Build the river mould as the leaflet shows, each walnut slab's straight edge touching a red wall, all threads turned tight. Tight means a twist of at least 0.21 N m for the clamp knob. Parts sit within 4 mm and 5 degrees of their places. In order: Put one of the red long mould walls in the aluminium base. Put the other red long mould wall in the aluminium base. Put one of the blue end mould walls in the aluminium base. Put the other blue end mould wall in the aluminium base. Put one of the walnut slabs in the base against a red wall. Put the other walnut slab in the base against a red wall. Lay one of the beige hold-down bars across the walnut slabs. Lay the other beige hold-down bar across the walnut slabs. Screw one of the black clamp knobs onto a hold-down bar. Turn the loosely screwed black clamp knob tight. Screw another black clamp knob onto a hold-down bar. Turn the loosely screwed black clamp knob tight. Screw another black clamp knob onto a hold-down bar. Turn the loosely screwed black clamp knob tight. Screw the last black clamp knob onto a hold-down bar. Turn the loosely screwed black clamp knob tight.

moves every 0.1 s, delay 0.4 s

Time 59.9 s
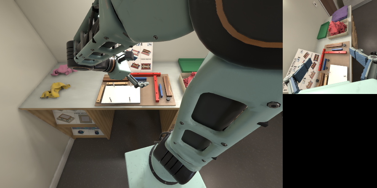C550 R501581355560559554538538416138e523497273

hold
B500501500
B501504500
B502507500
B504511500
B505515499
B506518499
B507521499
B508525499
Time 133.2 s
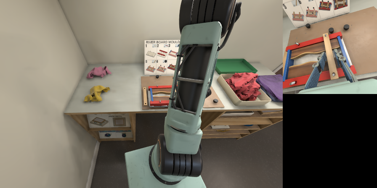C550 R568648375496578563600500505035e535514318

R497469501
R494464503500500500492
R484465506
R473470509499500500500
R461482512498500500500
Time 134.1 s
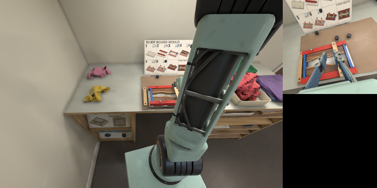C550 R558627378497578562600500505027e531502295

R450504507498500500500
R451504506
R452506504499499500500
R458513502499500500500
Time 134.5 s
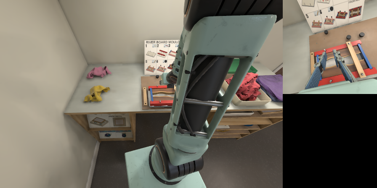C550 R537628382498580560600500504027e526500291

R467520501499500501500
R476525500
R487527498
R494524497
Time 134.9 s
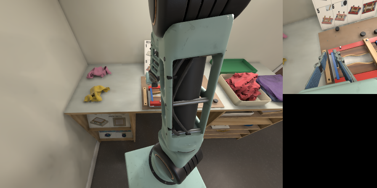C550 R516630384498582558600499504027e515502292

R498519498500500500500
R500510499
hold
hold
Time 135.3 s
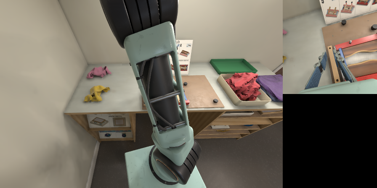C550 R507641384498582557600500504027e500508299

hold
R500508500
R501515500499500500500
R501517500
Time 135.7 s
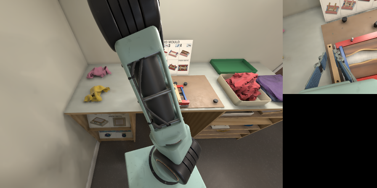C550 R507645384498582557600500504027e496511302

R501515499
R500513499
R500512500
R500511500
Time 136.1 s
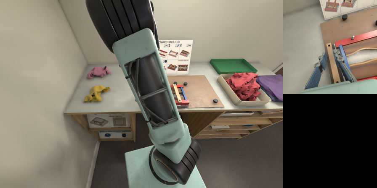C550 R507648384498582557600500504027e494513305

R501510500
R501506500
hold
hold
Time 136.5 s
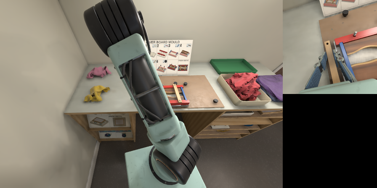C550 R507655383498582557600500504026e489518310

R500501500500500500486
hold
hold
hold
hold
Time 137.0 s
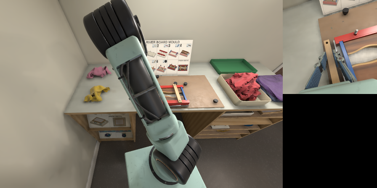C550 R507657383498582557600500504026e487520312

hold
R500489500
R501477500
R506466499
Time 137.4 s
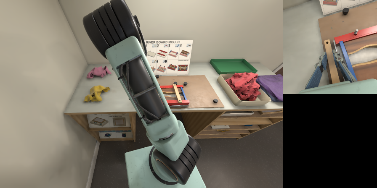C550 R507657383498582557600500504023e487520312

R512460499
R525464499500499500500
R538473498
R546483498
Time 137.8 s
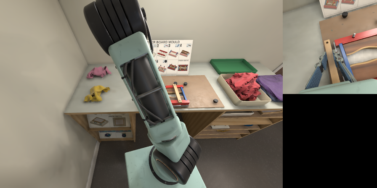C550 R508650383498582557600500504023e491516308

R545492498500499500500
R531504499
R516513500
R505510500
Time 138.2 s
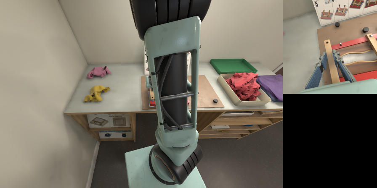C550 R518637383497582557600500505023e509505298

R501503500
hold
hold
R499505500500501500500
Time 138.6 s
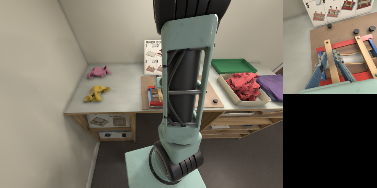C550 R532638382497582557600500506023e517505301

R499509499
R500509499
R500507500
R500505500
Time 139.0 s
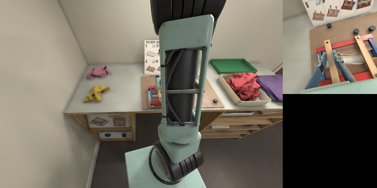C550 R532639382497582557600500506023e516505302

R500505500
hold
R500501500
hold
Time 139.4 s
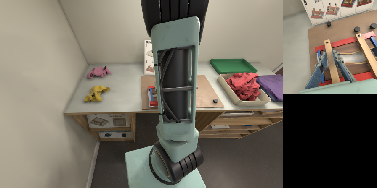C550 R532642382497582557600500505023e514507306

hold
R500504500e501502504
R500508500
R500509500
R500507500500500500512
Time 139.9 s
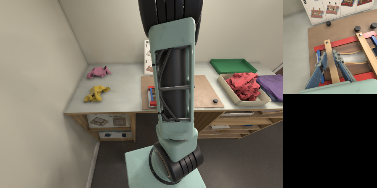C550 R532643382497582557600500505023e513508307

hold
hold
hold
hold
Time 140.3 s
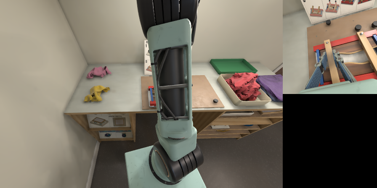C550 R532646382497582557600500505023e512510310

hold
R500489500
R500478500500501500500
R502474501499502500500
R505475504497503500500
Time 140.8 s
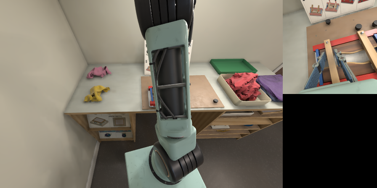C550 R532647382497582557600500505035e511511311

R507474506497504501500
R506482504498503500500e526492483
R503493502e516497493
R500500501500500500500e510499499
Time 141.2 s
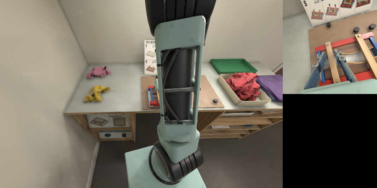C550 R532639382498582557600500504035e516506303

Re508499500
hold
hold
Re507500499
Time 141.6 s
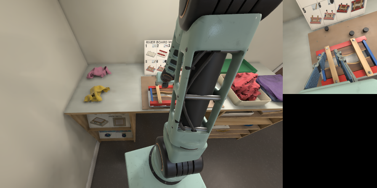C550 R534632384501584554600500499035e526502296

R503499502499502500509
R509495506497505501500
R511493509495507501500
R515492510494508500500
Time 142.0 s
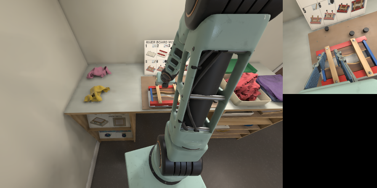C550 R534632384500584554600500500035e528502296

R513493510495507501500
R514493512494509501500
R526496520490515502500
R537499529486521504500e521519536
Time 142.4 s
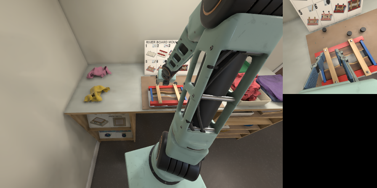C550 R538630386503586550600500493044e536502295

R543501532484525506500
R543501532484526507500
R541504530486524509500
R537510528488522509500e529546541
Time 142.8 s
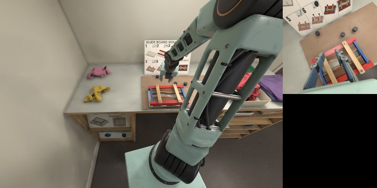C550 R546627393509592539597500477044e544505300

R531519522491518507500
R521526516494512505500
R511528509497507502500
R506528505
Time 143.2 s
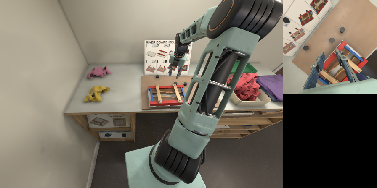C550 R563628406507599512582501443044e555519320

R502524502501501500500
R501519500
R501511500
hold
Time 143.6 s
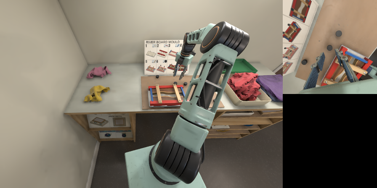C550 R573638414500600499569500427044e563537333

hold
hold
hold
R499508500
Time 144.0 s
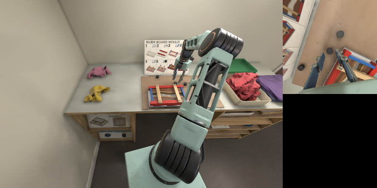C550 R573647414499600500568500427044e564541335

R498515499
R498518499500500499500
R499516499
R499514500
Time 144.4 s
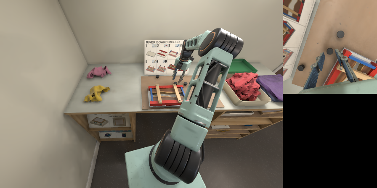C550 R573647415500600500568500427044e564541335

R500510500
R500505501
hold
R500500500
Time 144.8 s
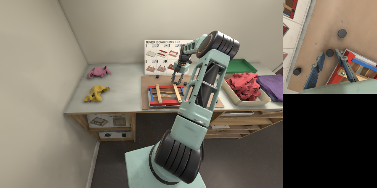C550 R573654414500600500568500427044e564543337

R500500500500500500475
R500500500
hold
hold
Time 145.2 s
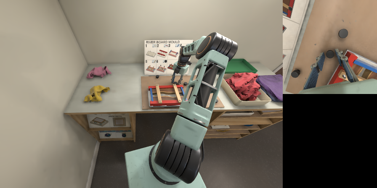C550 R573657414500600500568500427044e564545337

hold
hold
hold
hold
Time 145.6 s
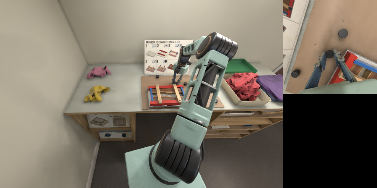C550 R573657414500600500568500427028e564545338

R500489500
R500477500
R500465500
R499460498500499500500
R496459490500495500500
R492464480499490501500
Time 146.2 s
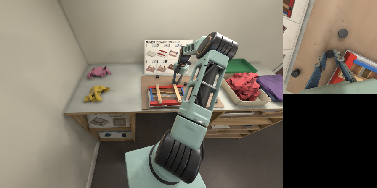C550 R573655414500600500568500427028e564544337

R486478470499484501500
R483492464499481500500
R487505472499486500500
R494512485499493501500
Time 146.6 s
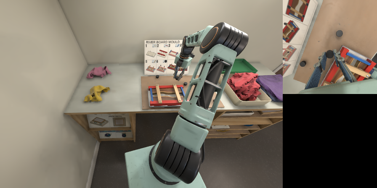C550 R572641413501600501569500428028e563534331

R498511495499497501500
hold
hold
hold
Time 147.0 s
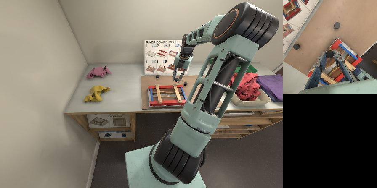C550 R567633400501600501584500446028e562523321

R501503500500494500500
R501506500500488500500
R500508500500488500500
R500507500500490500500
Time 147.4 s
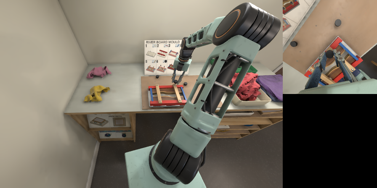C550 R566636398500600500587500450028e562524321

R500507499500494500500
R500507499
R500505500
hold
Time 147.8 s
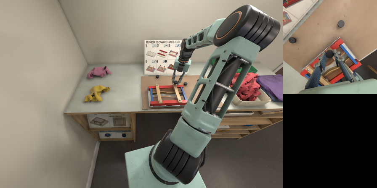C550 R566639398500600500592500462028e564525321

hold
R499503500500525500500
R499503500500550500500
R499503500500558500500
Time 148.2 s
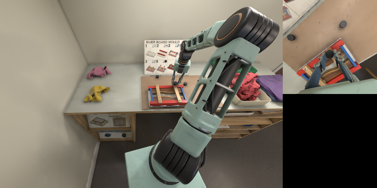C550 R566640398500600500594500467028e564526322

R500503500500559500500
R500503500500560500500
R500503499500559500500
R500502499500559500500
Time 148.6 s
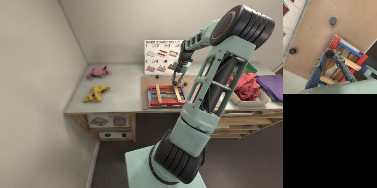C550 R566640398500600500569500427028e562525323

R500502499500559500500
R500502499500560500500
R500502498500560500500
R500502498500560500500
